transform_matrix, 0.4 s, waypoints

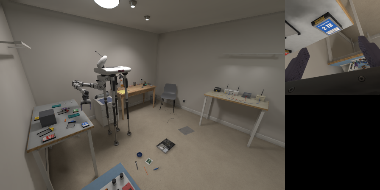R 630 309 149, 30 57 -77, -87 49 2, 90. Base. Camera 1085 1654 784, -71 -62 -33, -66 75 2
matrix: -0.383 -0.872 0.303 0.630 -0.664 0.489 0.566 0.309 -0.642 0.016 -0.767 0.149; gripper: 0.090
base: 0.000 0.000 0.000

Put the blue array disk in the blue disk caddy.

matrix: -0.383 -0.872 0.303 0.630 -0.664 0.489 0.567 0.309 -0.642 0.016 -0.766 0.149
base: 0.074 -0.006 0.061
